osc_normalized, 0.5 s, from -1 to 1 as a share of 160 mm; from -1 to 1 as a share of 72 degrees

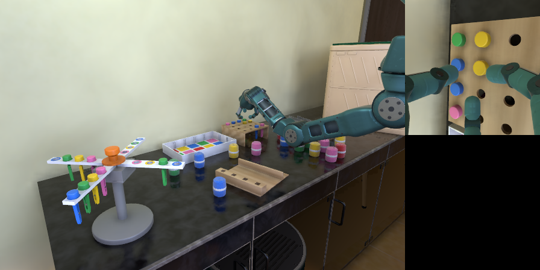R 804 -12 133, 58 -25 -78, -71 30 -63, 35, tips 0 -26 152, 22 13 153, -23 13 153. Base. Camera -303 754 475, 86 -40 -32, -43 -90 -4

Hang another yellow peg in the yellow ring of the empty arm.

[0.170, -0.072, -0.174, 0.000, 0.000, -0.007, 0.52, 0.000, 0.000, 0.000, 0.000, 0.000, 0.000, 0.000, 0.000, 0.000, 0.000, 0.000, 0.000]
